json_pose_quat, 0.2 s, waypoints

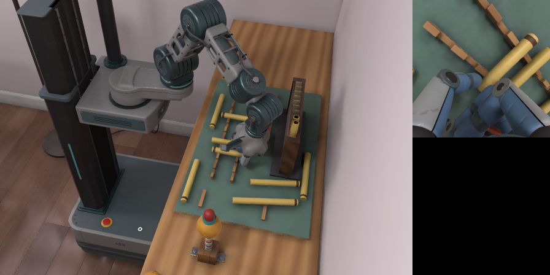R 489 -189 877, -17 22 -96, 3 98 22, 12, tips 0 -12 158, -23 0 94, 0 19 158, 17 0 122. Base. Camera 552 -1054 1877, -14 67 -73, 98 21 1
{"arm": {"position": [0.489, -0.189, 0.877], "rotation": [0.085, -0.004, -0.990, -0.111], "gripper": 0.012, "thumb": [0.000, -0.012, 0.158], "index": [-0.023, 0.000, 0.094], "middle": [0.000, 0.019, 0.158], "ring": [0.017, 0.000, 0.122]}, "base": [0.000, 0.000, 0.000]}

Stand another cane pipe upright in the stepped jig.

{"arm": {"position": [0.488, -0.190, 0.880], "rotation": [0.086, -0.001, -0.990, -0.113], "gripper": 0.000, "thumb": [0.000, -0.005, 0.155], "index": [-0.023, 0.000, 0.098], "middle": [0.000, 0.007, 0.152], "ring": [0.024, 0.000, 0.109]}}
